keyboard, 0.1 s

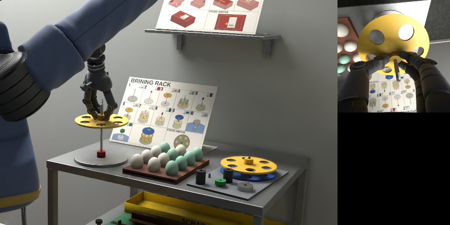R -228 379 1822, 8 95 31, -81 -12 57, 20, tips 0 -21 176, 15 21 178, -15 22 179. Base. Camera 1358, 1 20 98, 100 -4 0

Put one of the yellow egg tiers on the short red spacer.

> f17 i1 x15
